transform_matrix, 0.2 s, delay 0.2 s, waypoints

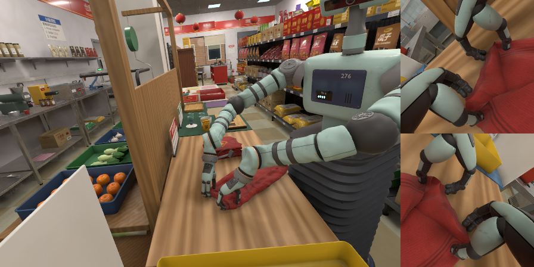R 586 -108 834, -8 -2 -100, 78 62 -7, 36, tips 13 15 104, 18 64 105, 3 62 105. L 559 -11 833, -8 -2 -100, -97 22 7, 36, tips 13 -14 104, 18 -63 105, 3 -64 105. Base. Camera 832 457 1333, -34 -86 -37, -91 41 -10
right matrix: -0.617 0.783 -0.076 0.586 0.786 0.618 -0.023 -0.108 0.029 -0.074 -0.997 0.834; gripper: 0.036; thumb: 0.013 0.015 0.104; index: 0.018 0.064 0.105; middle: 0.003 0.062 0.105
left matrix: -0.217 -0.973 -0.078 0.559 -0.976 0.219 -0.017 -0.011 0.033 0.073 -0.997 0.833; gripper: 0.036; thumb: 0.013 -0.014 0.104; index: 0.018 -0.063 0.105; middle: 0.003 -0.064 0.105
base: 0.000 0.000 0.000

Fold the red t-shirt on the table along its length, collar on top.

right matrix: -0.616 0.781 -0.103 0.583 0.786 0.617 -0.031 -0.111 0.039 -0.100 -0.994 0.830; gripper: 0.023; thumb: 0.013 0.020 0.105; index: 0.018 0.056 0.105; middle: 0.003 0.054 0.105
left matrix: -0.216 -0.971 -0.098 0.555 -0.975 0.219 -0.021 -0.009 0.042 0.091 -0.995 0.829; gripper: 0.025; thumb: 0.013 -0.020 0.104; index: 0.018 -0.056 0.106; middle: 0.003 -0.060 0.105
